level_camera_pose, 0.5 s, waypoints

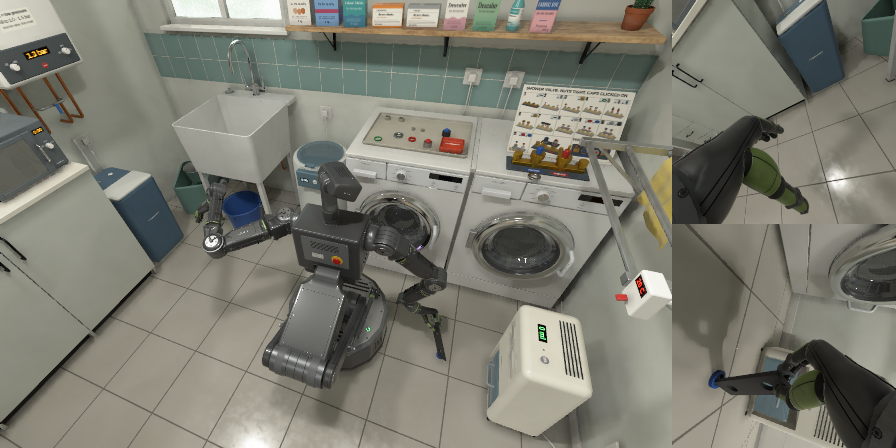R 429 1542 833, 36 55 -75, 91 -1 43, 2, tips 15 38 124, 24 55 125, 7 55 125, -10 43 56, -22 42 50. L -701 1083 1231, 1 100 0, 99 -1 -10, 96, tips 15 12 123, 21 -106 124, 4 -106 125, -13 -107 122, -28 -104 102. Base. Camera 1700, -4 68 73, 100 5 0
R607886458536555425591499543002t500500500i500500500m500500500r500500500l500500500 L325771558501600500599499490096t500500500i500500500m500500500r500500500l500500500 B500500500

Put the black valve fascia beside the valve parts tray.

R607886458536555425591499542000t501523490i498489496m498489493l501500501 B473531500
